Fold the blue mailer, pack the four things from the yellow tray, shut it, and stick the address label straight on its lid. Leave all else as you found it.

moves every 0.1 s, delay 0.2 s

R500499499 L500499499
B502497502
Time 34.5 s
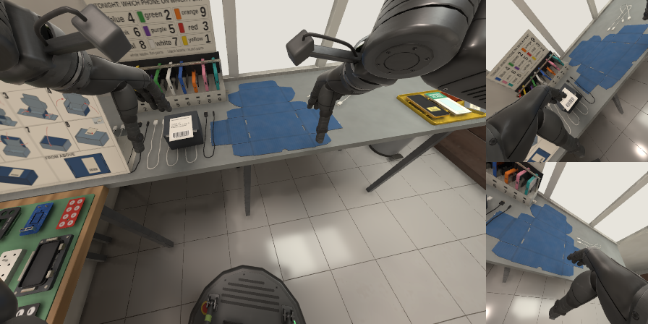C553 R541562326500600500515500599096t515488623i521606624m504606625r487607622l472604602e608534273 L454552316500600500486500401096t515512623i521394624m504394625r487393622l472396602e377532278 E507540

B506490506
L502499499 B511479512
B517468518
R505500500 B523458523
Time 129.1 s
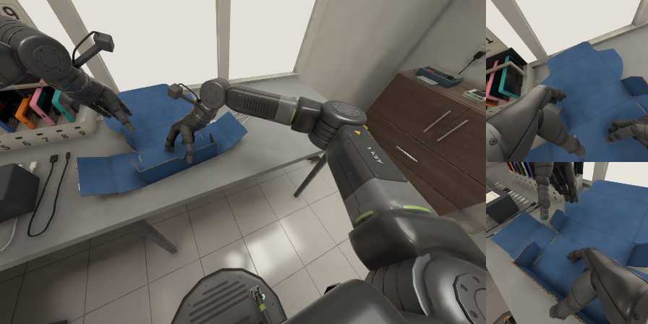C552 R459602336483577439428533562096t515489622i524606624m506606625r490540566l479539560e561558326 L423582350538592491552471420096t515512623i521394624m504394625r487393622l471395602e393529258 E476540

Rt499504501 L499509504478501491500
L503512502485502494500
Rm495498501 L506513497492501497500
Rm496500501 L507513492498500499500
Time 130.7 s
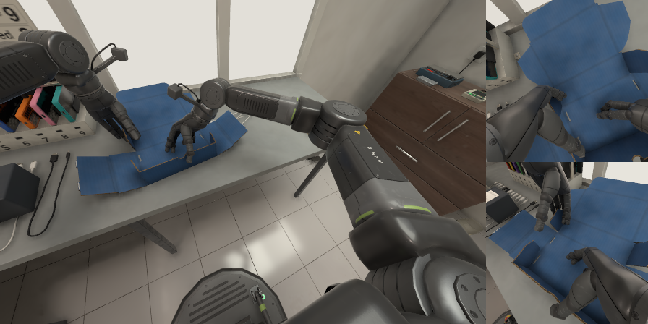C552 R460602336483577439429534562096t515492622i524606624m506602626r490540566l479539560e561558326 L428592344548578461547439436096t515512623i521394624m505393625r485392621l471395602e403536268 E476540

Rm497512499 Lm497502500r506503501
Rm497513499 Lr506504501
Rt498503500 Lm497503500
Rm498514498 Lm496502500r506504501
Rt498502500m498515498 Lr507505501
hold
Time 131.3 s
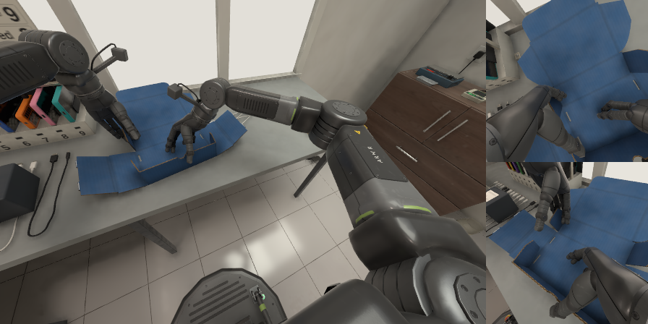C552 R460602336483577439429534562096t515490623i524606624m506603626r490540566l479539560e560557326 L428592344548579461547439436096t515512623i521394624m505394625r486392621l471395602e403536269 E476540

Rm498516497 L503501499
Rm497517497 Lm496501501r508505501
hold
Rm497518497 Lm496501501
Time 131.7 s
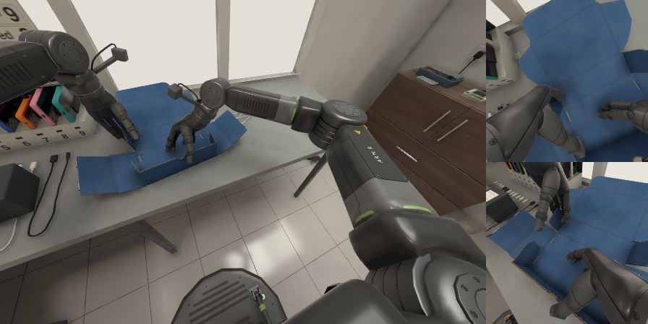C552 R460602336483577439429534562096t515491623i524606624m506603626r490540566l479539560e560557326 L428592344548579461547440436096t515512623i521394624m504394625r486392621l471395602e403536269 E476540

Rm497519496 Lr509506501
Rt499501500 Lm496501500
Rm497520496
L503501499
Rm497519496 Lr509507501
hold
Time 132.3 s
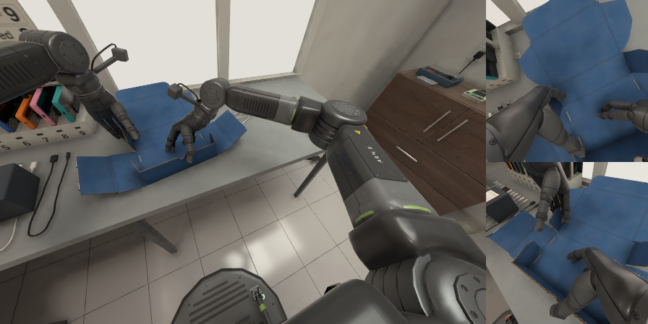C552 R460602336483577439429534562096t515491622i524606624m507605625r490540566l479539560e560558326 L427592344548579461547440436096t515512623i521394624m504394626r486392621l471395602e403536269 E476540

Rm496516496 Lr510507502
Rm495514497
Rm494511497
Rm494508498 L507498495
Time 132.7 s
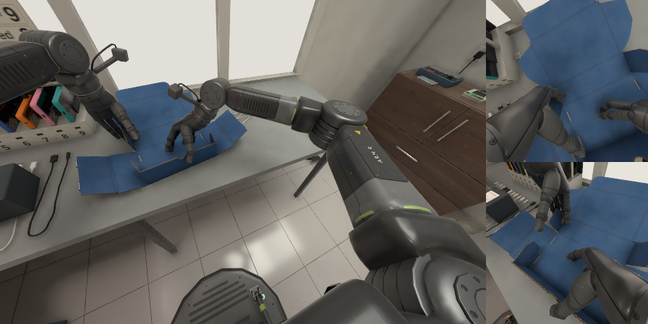C552 R460601336483577439429533562096t515491622i524606624m508611624r490540566l479539560e561558326 L427592344548579461547440436096t515512623i521394624m504394625r486392621l471395602e403536269 E476540

Rm494507498 L511494489r510508501
Rm493506499 L515492483500500498500
Rm493505499 L517494480501500499500
Rm493504500 L518497479503500500500m495500500r510513502
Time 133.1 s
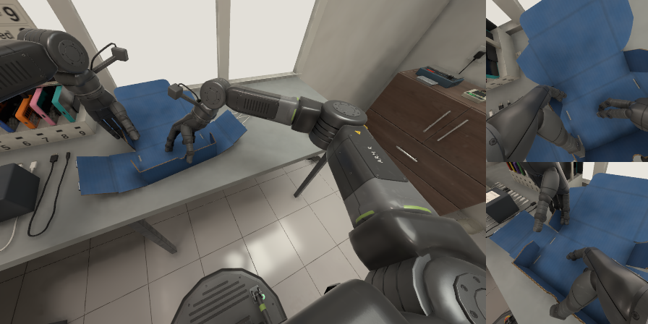C552 R460601336483577439429533562096t515491622i524606624m508612624r490540566l479539560e561558326 L428591343548579461548440436096t515512623i521394624m504394625r487390621l471395602e401535267 E476540

Rm493503500 L518500478505500501500r510516503
Rm493502500 L518504477506500502500r510519504
Rm492501500 L518507477507500503500m495499499r510521504e486492483
Rm492500501 L517510478506500502500r510522505e489493486
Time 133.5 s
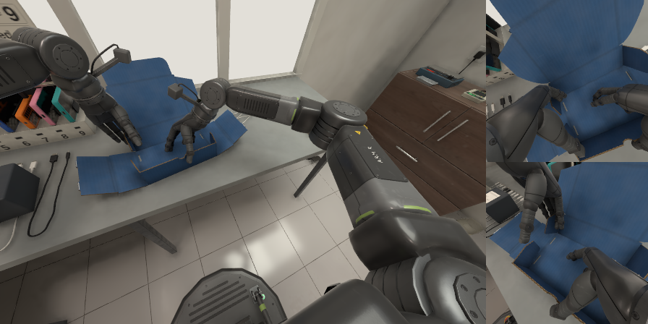C552 R460601336483577439428533562096t515491622i524606624m508612624r490540566l479539560e561558326 L433589336545582465549444433096t515512623i521394624m504394626r487385619l471395602e396532261 E476540

Rm492499501 L516512479506500502500r510522504
Rm492498501 L512511483504499501500m493501500
Rm492497501 L507508489502499500500r509516502
Rm492496502 L502505494m492502500r507511501
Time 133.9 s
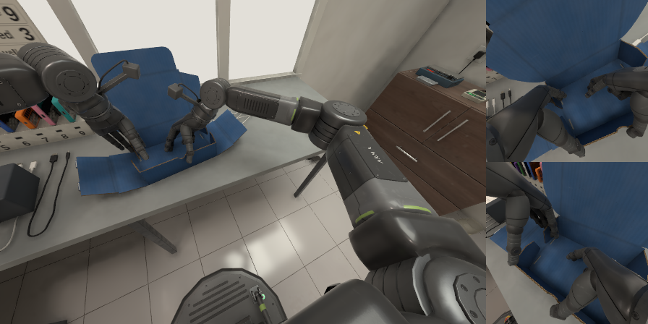C552 R459601336483577439428533561096t515491622i524606624m507612624r490540566l479539560e561558326 L438592329539588473552455427096t515512623i521394624m506393625r488394622l471395602e391528256 E476540

Rm492495502 Lm491503501r506507501
Rm492494502 Lr506505501
Rm492493502 Lm490503501r506503501
Rm492492502 Lr505501500
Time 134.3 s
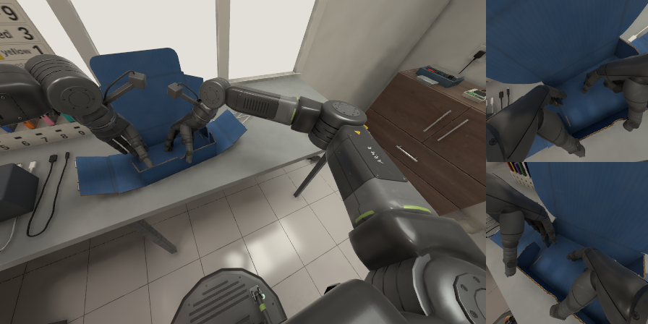C552 R459601336483577439428533561096t515491622i524606624m507611624r490540566l479539560e560558326 L440594326537589475552458426096t515512623i521394624m506392625r490402623l471395602e390528255 E476540

Rm493491502 Lm489504500r505500499
Lr505498499
Rm493490502 Lr505497499
R503508497m493490502 Lm490504500r505495499
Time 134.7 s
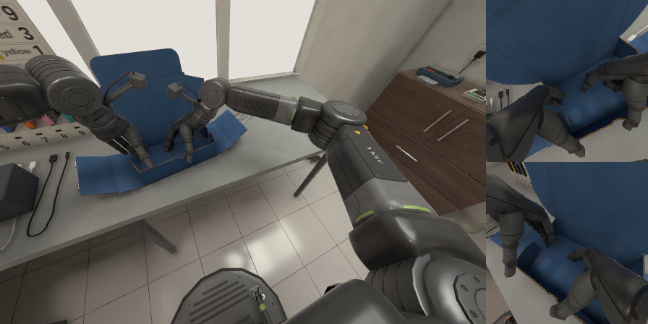C552 R459601336482577439428532561096t515490622i524606624m507611624r490540566l479539560e560558326 L440594326537589474551457426096t515512623i521394624m506392625r489401624l471395602e390528255 E476540

Rm493490502 Lr505494498
Rm493490502 Lr506493498
Lm491504501r506491497
Rm494491502 Lr506490497
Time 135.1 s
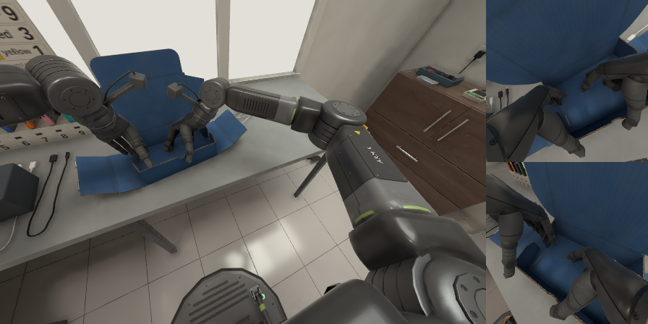C552 R459601336482577439428533561096t515490622i524606624m506608625r490540566l479539560e560558326 L441594326537589474551457426096t515512623i521394624m504393625r488400624l471395602e390528255 E476540

Lr506489496
Rm495493502 Lm491505501r506488496
Lr507488496
Lr507487495
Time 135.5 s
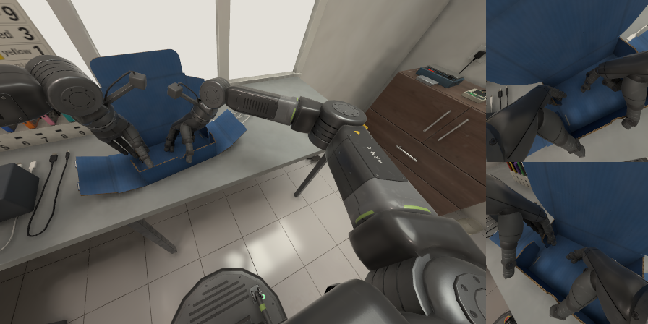C552 R459601336483577439428533561096t516490622i524606624m505605625r490540566l479539560e560558326 L441594326538589474551457426096t515512623i521394624m504393625r487399623l471395602e390528255 E476540

Rm496496502 Lm491506501
Rm496498502 Lr507487495
Rt498502500 Lm492505500
Rm497501501 Lm492505500r508488495
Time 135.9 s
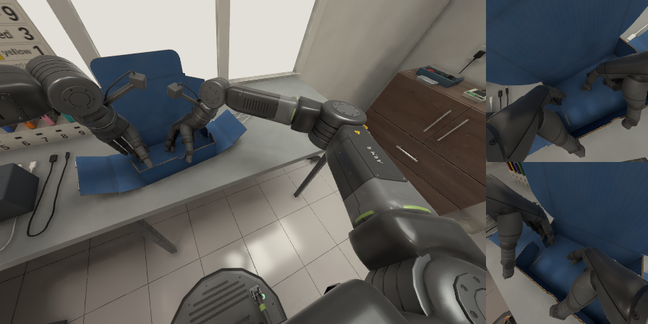C552 R459601336483577439428533562096t516490622i524606624m505602626r490540566l479539560e560558326 L441594326538589474551456426096t515512623i521394624m503393625r487395622l471395602e390528255 E476540

Rm497502500
Rm497503500
Rm497504500 Lr509490496
Rm497505500
Rm497506500 Lm493503500
Rm498507500
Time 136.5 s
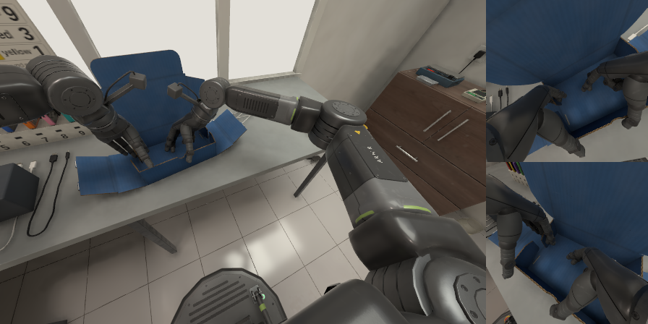C552 R460601336483577439429533562096t516491622i524606624m505602626r490540566l479539560e560558326 L441594326538589474552456426096t515512623i521394624m503395625r487392621l471395602e390528255 E476540

Rm498508500
Lr510492496
Rm497509499 Lm493502501
Rt497501500m497510499
Lr510493497
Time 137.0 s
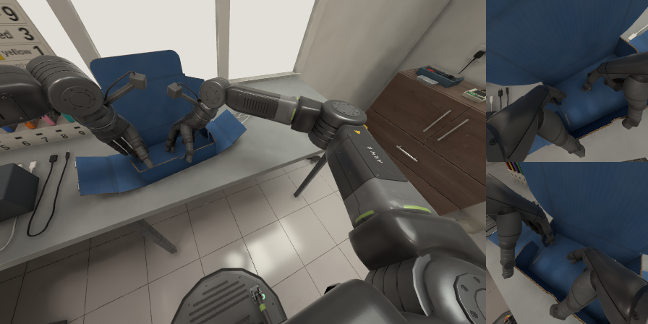C552 R460601336483577439429533562096t516491622i524606624m506602626r490540566l479539560e560558326 L440594326538589474552456426096t515512623i521394624m503394625r487392621l471395602e390528255 E476540

Rm497510499
Rm497510499 Lr510494497
Rm497511499
Lm494504500
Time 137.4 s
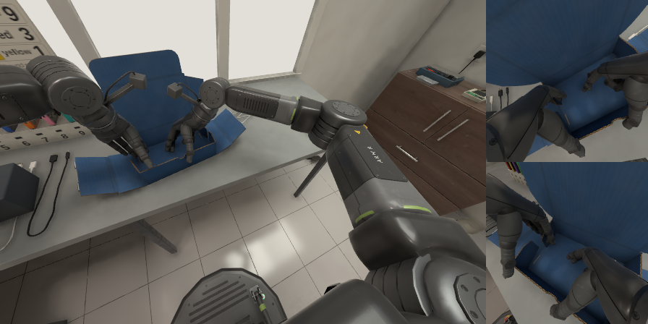C552 R460601336483577439429533562096t515491622i524606624m506604625r490540566l479539560e560558326 L440594326538589474552456427096t515512623i521394624m503393625r487392621l471395602e390528255 E476540

hold
Lm494504500r509495497
hold
Rt499501500m494507499
